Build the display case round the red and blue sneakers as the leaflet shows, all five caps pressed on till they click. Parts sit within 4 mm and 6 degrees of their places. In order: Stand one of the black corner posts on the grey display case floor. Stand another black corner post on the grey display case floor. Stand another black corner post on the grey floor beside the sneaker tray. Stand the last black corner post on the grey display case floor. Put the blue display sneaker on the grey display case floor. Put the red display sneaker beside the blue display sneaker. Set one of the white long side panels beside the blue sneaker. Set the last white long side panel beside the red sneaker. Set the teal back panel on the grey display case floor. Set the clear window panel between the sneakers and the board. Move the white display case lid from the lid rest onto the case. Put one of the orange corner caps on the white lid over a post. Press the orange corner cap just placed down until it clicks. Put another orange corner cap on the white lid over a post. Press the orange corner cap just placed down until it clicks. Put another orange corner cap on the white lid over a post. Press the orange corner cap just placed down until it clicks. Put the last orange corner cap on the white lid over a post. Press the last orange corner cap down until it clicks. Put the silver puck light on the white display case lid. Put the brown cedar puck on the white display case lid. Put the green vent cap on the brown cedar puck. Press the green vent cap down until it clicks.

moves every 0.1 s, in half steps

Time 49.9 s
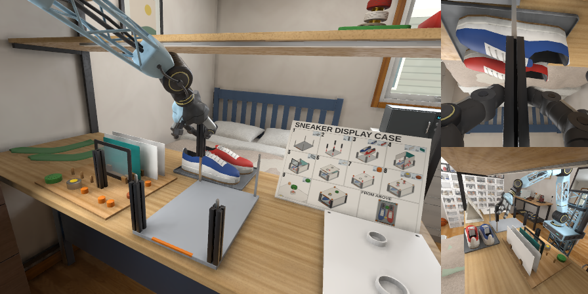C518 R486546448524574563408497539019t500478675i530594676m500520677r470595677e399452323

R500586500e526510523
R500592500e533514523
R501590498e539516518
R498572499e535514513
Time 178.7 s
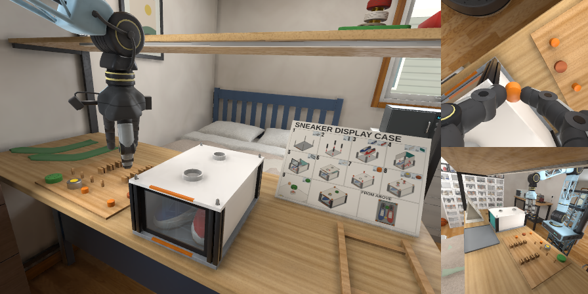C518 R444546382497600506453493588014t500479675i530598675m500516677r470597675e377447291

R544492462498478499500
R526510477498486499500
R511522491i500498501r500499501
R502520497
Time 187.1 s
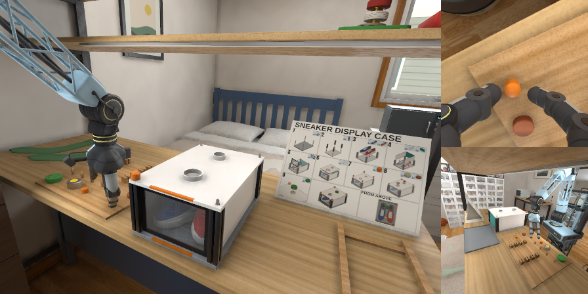C518 R420589405496600506444493582032t500471676i530624657m500527678r470625656e385448319

hold
hold
hold
Rt500504500m500496500
Rt500505500m500495500
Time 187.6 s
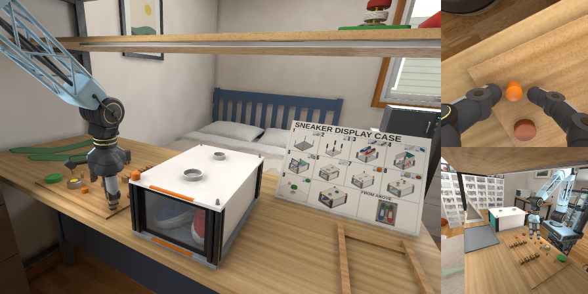C518 R420591405496600506444493582029t500473676i530624657m500525678r470625656e385449319

Rt500505500m500495500
Rt500505500m500495500
Rt500505500m500495500
Rt500505500m500495500
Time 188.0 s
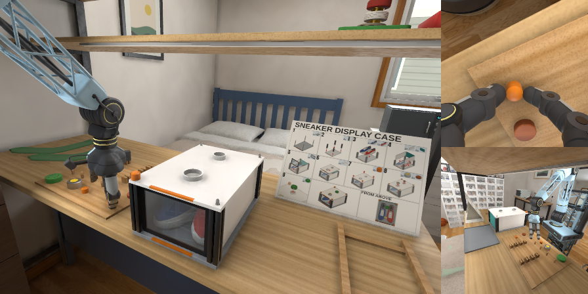C518 R420591405496600506444493582020t500477676i530624657m500521678r470625656e385449319

Rt500501499m500498499
Rt500511496i500498502m500482493r500496504
Rt500522490i500495504m500467483r500493506
Rt500529485i500491507m500457475r500493506
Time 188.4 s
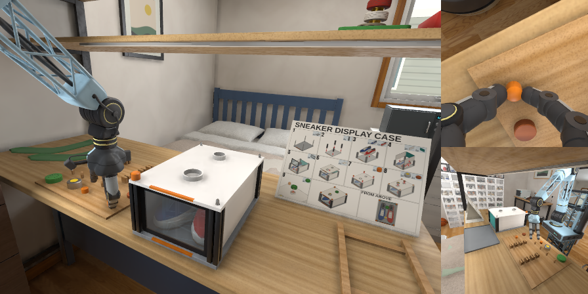C518 R420591405496600506444493582016t500479676i530622659m500518678r470622659e385449319

R500486500i500492507m500459476r500492506
R501462498t500529486i500492506m500458476r500492506
R515434493t500528487i500492506r500492506
R532414486497502500500i500492505r500492505
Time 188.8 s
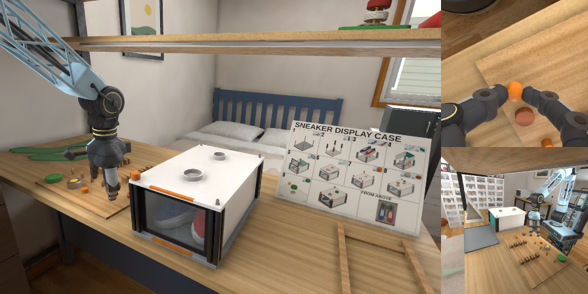C518 R421582404496600506444493582014t500480675i530611668m500518677r470612667e384448315

R549406478i500492505r500492505
R557402474498502503500i500493504r500492505
R564404472498498503500i500493504r500492505
R568406469499496502500i500494503r500492504
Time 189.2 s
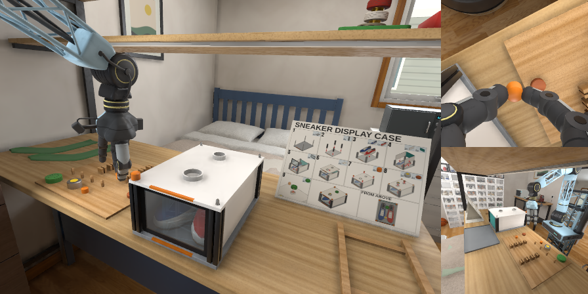C518 R431564399495600505444493583014t500480675i530604672m500518677r470603672e382447305

R572412467500492500500i500495503r500495502
R578420462501486498500i500496502r500497501
R587436456503484500500i500496502r500496502
R594456446504484498500i500498501
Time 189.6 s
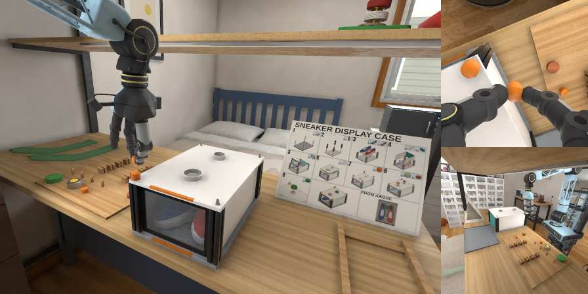C518 R447548391495600506438492578014t500480675i530598675m500518677r470598675e381446301

R599472440502490497500
R598484434i500498500
R599488432500502497500
R598492430500504497500
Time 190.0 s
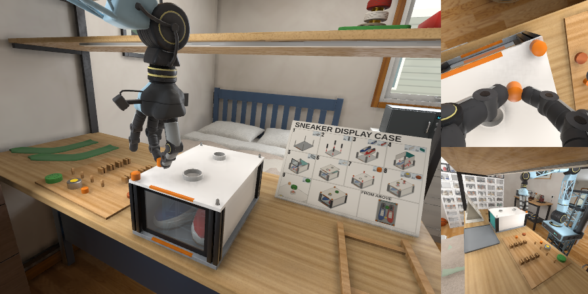C518 R469543376496600507435492575014t500480675i530595676m500518677r470595677e383447301

R595492430498506499500
R595496430498508499500
R597498431498512499500
R595500430497512498500
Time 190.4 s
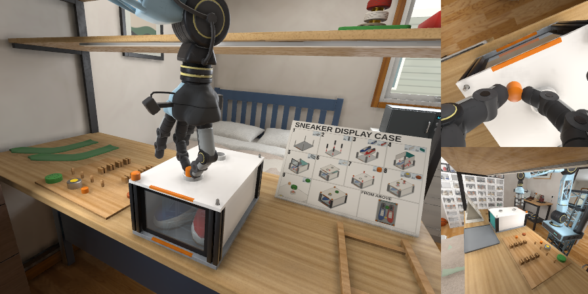C518 R488542361496600507440492579014t500480675i530595676m500518677r470595677e389447306

R585506438496510499500
R570514449496508499500
R546522466498506499500
R522526486
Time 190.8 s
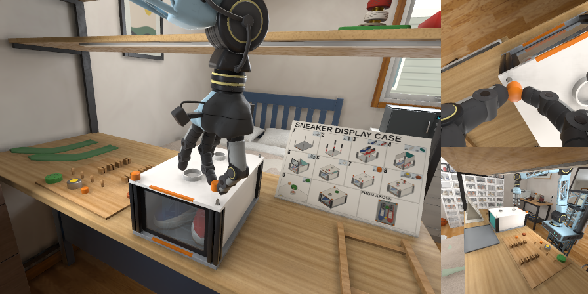C518 R500545352496600505443493582014t500480675i530595676m500518677r470595677e397449312

R503522495
R498512499
hold
hold
hold
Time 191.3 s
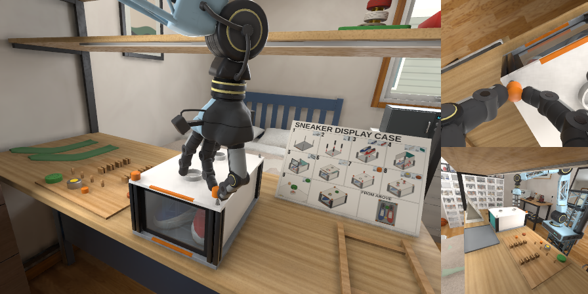C518 R501548352496600505444494582014t500480675i530595676m500518677r470595677e397449312

R503506500498502499500
R504512498
R504514498
R500512497e500502510
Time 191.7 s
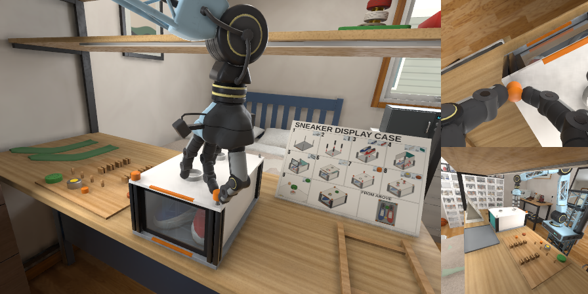C518 R501549351497600505444495583014t500480675i530595676m500518677r470595677e398449313

R498514499
R499516502
R501512498
hold
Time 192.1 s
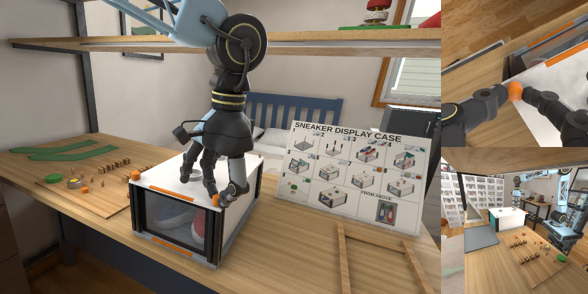C518 R501552351497600505444494583014t500480675i530595676m500518677r470595677e398449314

R500500500
hold
hold
Rt500514494m500477490
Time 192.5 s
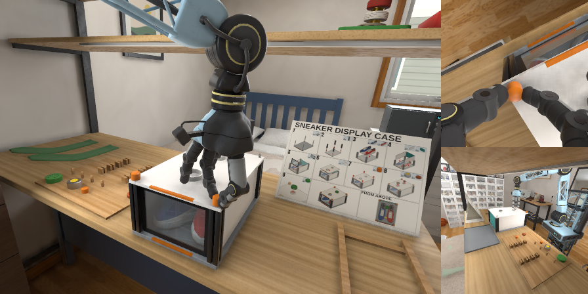C518 R501552351497600505444494583015t500480675i530595676m500519678r470595677e398449314

Rt500501500m500499500
Rt500499500m500501500
hold
Rt500499500
Rm500500499
Rt500495500i500502499m500504500r500502499
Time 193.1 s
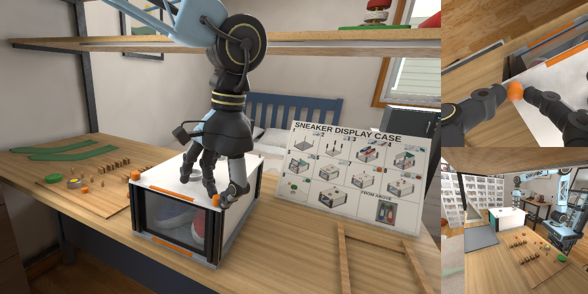C518 R501552351497600505444494583019t500478675i530595676m500521678r470595677e398449314

Rt500493500i500514493m500506500r500516491
Rt500492500i500520489m500506500r500517491
Rt500496500m500503500r500516490
Ri500515489r500515489
